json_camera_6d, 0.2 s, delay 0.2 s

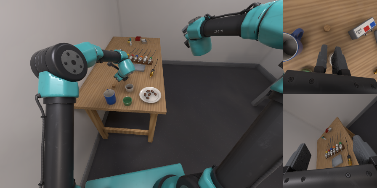R 287 -341 658, 10 -63 77, 75 56 35, 94. L -167 -121 838, -44 17 88, 60 -68 43, 15. Camera 701, 0 -68 -73
{"right": {"position": [0.287, -0.341, 0.658], "rotation": [0.657, -0.541, -0.525, 0.747, 0.563, 0.355], "gripper": 0.094}, "left": {"position": [-0.167, -0.121, 0.838], "rotation": [-0.672, -0.715, -0.193, 0.599, -0.678, 0.426], "gripper": 0.015}}

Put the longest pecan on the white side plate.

{"right": {"position": [0.287, -0.342, 0.658], "rotation": [0.657, -0.541, -0.525, 0.747, 0.562, 0.355], "gripper": 0.094}, "left": {"position": [-0.135, -0.111, 0.882], "rotation": [-0.831, -0.555, -0.030, 0.474, -0.736, 0.483], "gripper": 0.015}}
